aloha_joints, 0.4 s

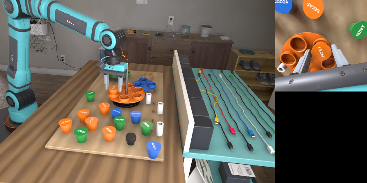R joints 26 13 91 0 76 -101, 714 -318 91, 0 0 -100, -97 26 0, 53. Camera 820 -1137 492, 0 89 -45, 100 2 4
[0.453, 0.232, 1.585, 0.002, 1.324, -1.765, 0.48]

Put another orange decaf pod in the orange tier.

[0.460, 0.228, 1.562, -0.001, 1.346, -1.785, 0.48]
